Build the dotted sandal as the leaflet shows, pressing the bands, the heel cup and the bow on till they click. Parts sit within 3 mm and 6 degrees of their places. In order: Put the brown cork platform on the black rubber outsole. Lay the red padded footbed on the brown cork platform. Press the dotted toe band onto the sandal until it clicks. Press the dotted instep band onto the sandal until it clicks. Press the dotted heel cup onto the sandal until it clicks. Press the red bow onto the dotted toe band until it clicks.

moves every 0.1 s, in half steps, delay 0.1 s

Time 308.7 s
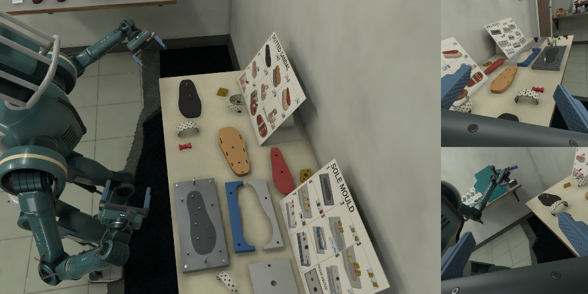C553 R436742396502506600596528496110e377788348 L437747554560508421425541447110e344772562

hold
B505501500
B517502500
B533504500
B545506500
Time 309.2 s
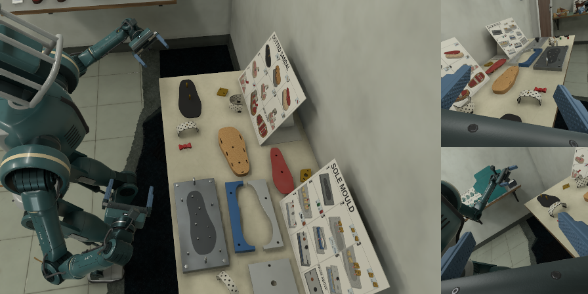C553 R439742397502506600596528496110e380788349 L441747555560508421426541447110e347772563

B551507501
B549507501
B540505500
B527503500
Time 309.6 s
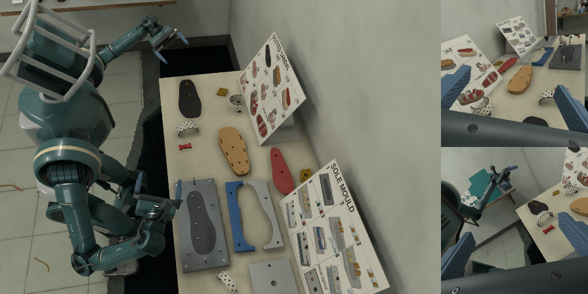C553 R461742404502506600596528496110e401788355 L462748562560508421425540447110e367772569

B511501500
hold
hold
hold
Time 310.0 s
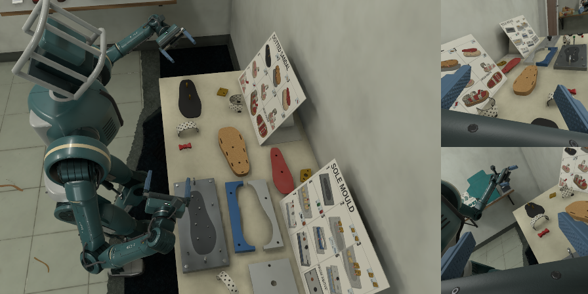C553 R465742405502506600596528497110e408788357 L467747563560508421425541447110e374772571

hold
hold
hold
R505498489493504500500 L514510478503502505500
R510496479484506501500 L531522454510502510500
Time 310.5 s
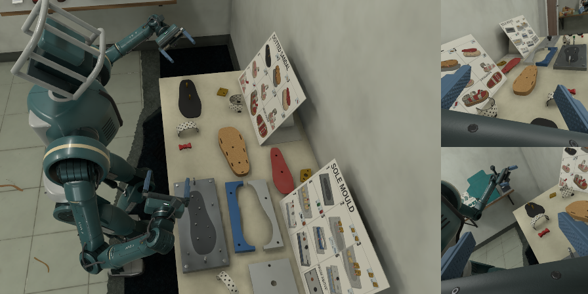C553 R465742405502506600596528496110e407788357 L466747563560508421425541447110e373772571

R514494468477510502500 L545530432516502516500
R516494464474512501500 L553536419518504519500
R513496469478510500500 L555538415517504520500
R510496479484506499500 L556540412517504520500
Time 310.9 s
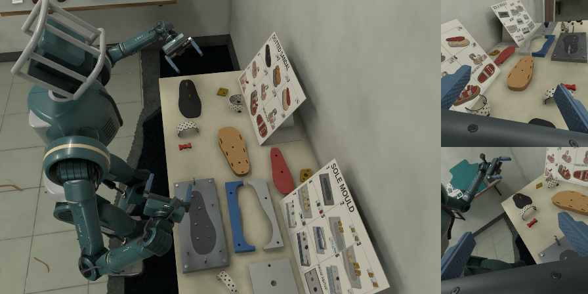C553 R468741399509522597595527485110e409782349 L476754549557522421420537453110e377770573

R505498489 L554540413518504519500
R502500496497502500500 L555538415519504521500
R500500500 L555538415519504521500
L555538415518504519500
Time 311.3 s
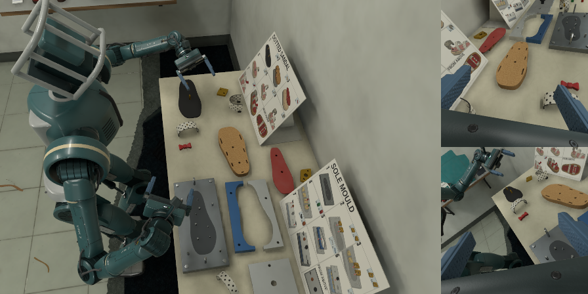C553 R469741396512529595595526480110e410779346 L488763531549541423413529460110e391766576

L555538415518504519500
L555536415519504521500
L555536415519504521500
L555538415519504521500
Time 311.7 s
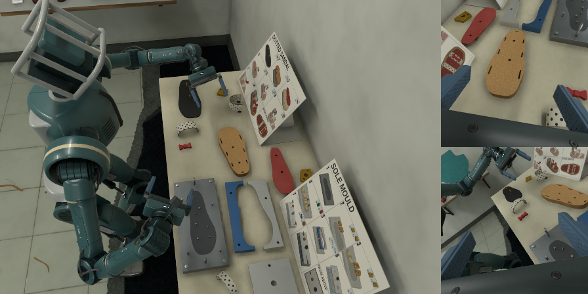C553 R469740396512529595595526480110e410779346 L500771512539558428408520467110e411766569

L555538415519502521500
L555538415518502519500e590488423
L555540418518504519500e586484413
L551542423518504519500
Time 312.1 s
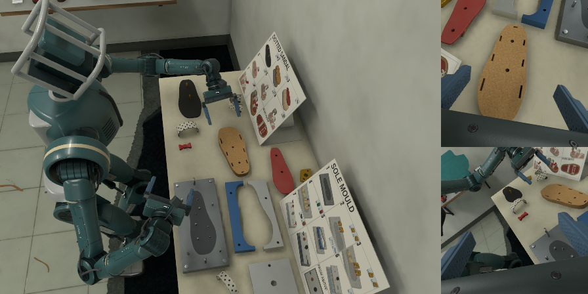C553 R469740396512529595595526480110e410779346 L512780494526572436405510471110e432764555

L542550434516502516500
L532556451512502511500
L518548473
L508532490501500502500
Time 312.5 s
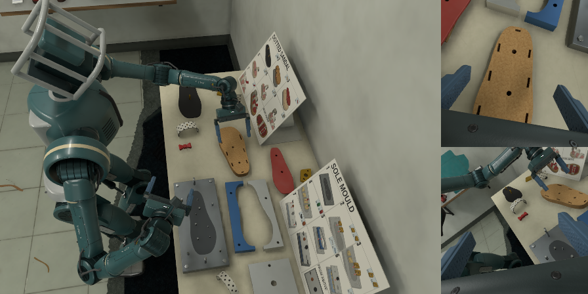C553 R469741396512529595595526480110e410779346 L522791480515581444403500475110e445759538

L503516500
hold
hold
hold
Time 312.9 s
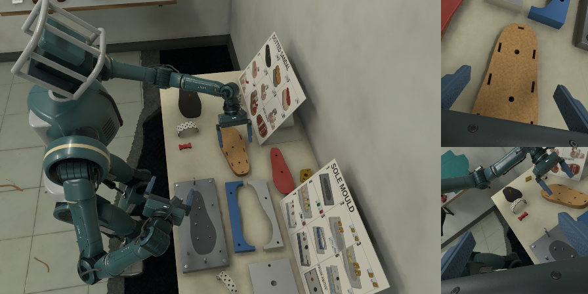C553 R469741396512529595595526480110e410779346 L523795478514582444403500475110e446760536

L498514504500498500500
L497530507500496500500
L496540508
L497542507500498500500
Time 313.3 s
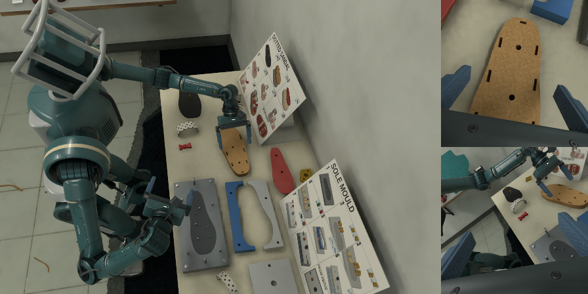C553 R469741396512529595595526480110e410779346 L522800479515582445404500473110e445761536

L498542504
L498538501
L500528500
L500520500
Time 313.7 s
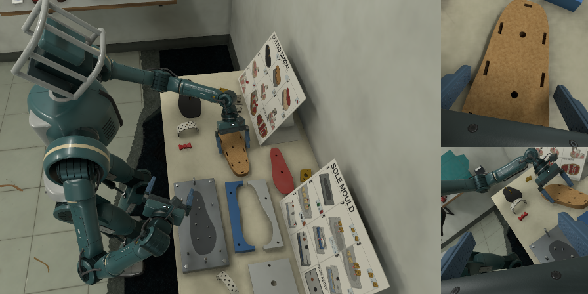C553 R469741396512529595595526480110e410779346 L522808480516582445404500473110e443765536

L500510500
hold
hold
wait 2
L500500500500498500484
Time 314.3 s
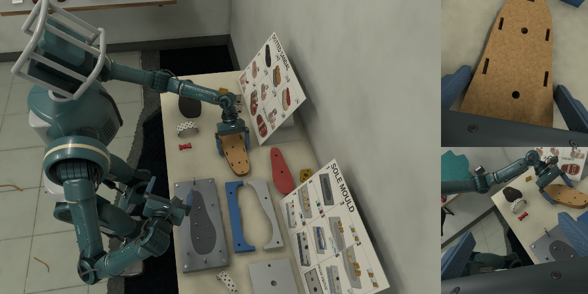C553 R469741396512529595595526480110e410779346 L522810480516582445404500472110e443765535

hold
L500500500
hold
hold
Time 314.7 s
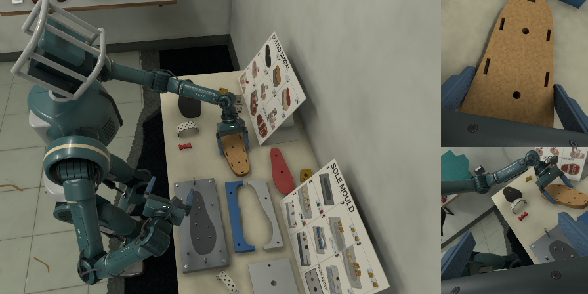C553 R469741396512529595595526480110e410779346 L522810480516582445404500472099e443765535

L500500500500500500492
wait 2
L500472500
L500440500
L500412500
L498402501
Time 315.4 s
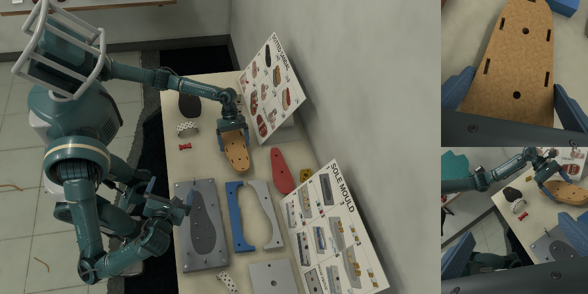C553 R469741396512529595595526480110e410779346 L522802480516582445404500471099e443763537

L498416501501502502500e515472504
L500442500
L502470499500500500500
L500490500
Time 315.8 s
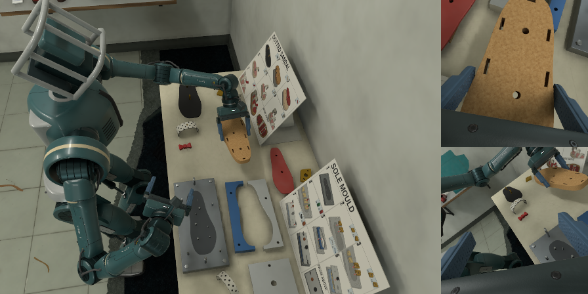C553 R469741396512529595595526480110e410779346 L522785480515582445404500472099e446757538

hold
hold
B499500501
B500498508
B501495520
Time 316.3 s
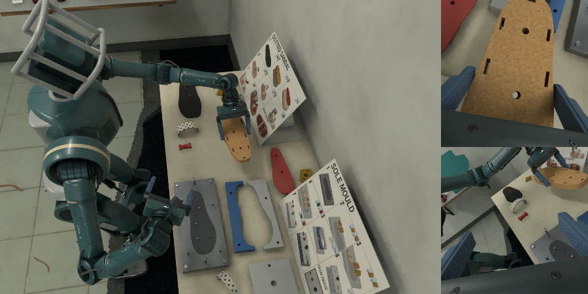C553 R469741396512529595595526480110e410779346 L522785480516582445404500472099e446757539

B502492534
B502489548
B503486559
B504485566
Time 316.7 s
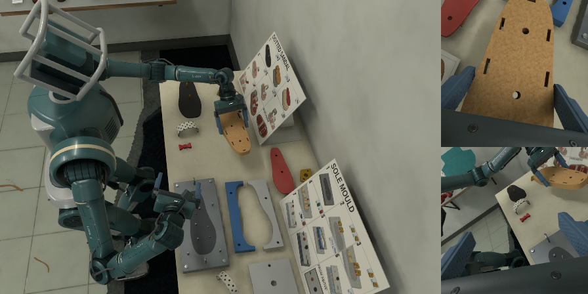C553 R475741402503529596596526490110e422779346 L520785491521582447407500463099e439757542

B504484570
B504484571
B504484570
B504485566
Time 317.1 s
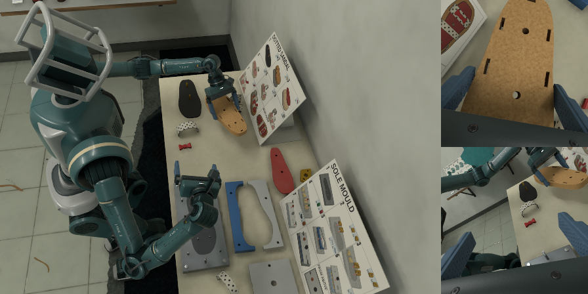C553 R487741417483529594596526510110e446779351 L512785513532582453417500444099e422757546

B503487557
B502489547
B502492535
B501495521
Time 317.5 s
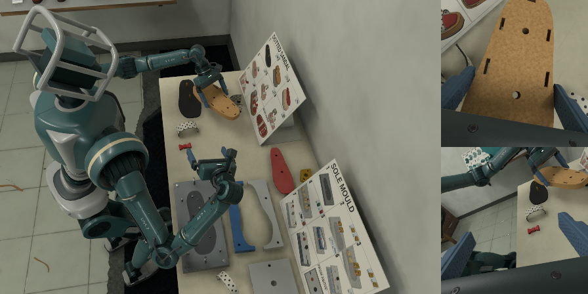C553 R494741431466529589593526527110e466779359 L501785530540582459428500430099e407757547

hold
hold
hold
L500500500
